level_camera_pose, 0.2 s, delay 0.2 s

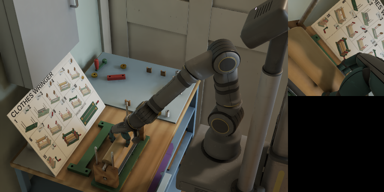R -98 1146 1074, 2 100 5, -92 0 39, 35, tips 13 15 104, 17 62 105, 3 63 105. Base. Camera 1249, -1 65 76, 100 1 0
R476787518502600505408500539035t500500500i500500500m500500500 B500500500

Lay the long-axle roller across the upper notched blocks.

R476788518502600505408500539020t501520495i500486497m500492498
